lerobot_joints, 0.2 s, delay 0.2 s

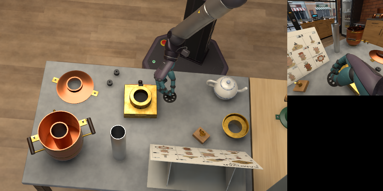R joints -33 67 -32 117 -12 -53 92, 558 78 948, 34 55 -76, 84 -54 -1, 4, tips 15 36 124, 23 54 125, 6 57 125, -10 43 56, -22 42 51. Torso joints 851. Base. Camera 1344 281 2571, -40 -16 -90, -44 90 3
{"j1.pos": -32.9, "j2.pos": 66.8, "j3.pos": -31.8, "j4.pos": 117.1, "j5.pos": -12.2, "j6.pos": -53.0, "j7.pos": 91.8, "grip.pos": 4, "thumb_x.pos": 14.8, "thumb_y.pos": 36.4, "thumb_z.pos": 123.9, "index_x.pos": 23.4, "index_y.pos": 54.4, "index_z.pos": 125.5, "middle_x.pos": 5.7, "middle_y.pos": 56.9, "middle_z.pos": 125.0, "ring_x.pos": -10.1, "ring_y.pos": 43.4, "ring_z.pos": 55.7, "little_x.pos": -21.8, "little_y.pos": 41.6, "little_z.pos": 50.8, "t1.pos": 850.6, "forward.pos": 0.0, "left.pos": 0.0, "turn_left.pos": 0.0}

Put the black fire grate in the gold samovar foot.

{"j1.pos": -18.5, "j2.pos": 69.1, "j3.pos": -36.5, "j4.pos": 110.1, "j5.pos": -27.2, "j6.pos": -55.6, "j7.pos": 96.4, "grip.pos": 0, "thumb_x.pos": 16.9, "thumb_y.pos": 49.0, "thumb_z.pos": 119.2, "index_x.pos": 22.3, "index_y.pos": 48.7, "index_z.pos": 122.6, "middle_x.pos": 5.5, "middle_y.pos": 50.1, "middle_z.pos": 122.0, "ring_x.pos": -10.2, "ring_y.pos": 43.7, "ring_z.pos": 55.5, "little_x.pos": -21.4, "little_y.pos": 41.6, "little_z.pos": 50.8, "t1.pos": 850.8, "forward.pos": 0.1, "left.pos": -0.1, "turn_left.pos": 0.0}
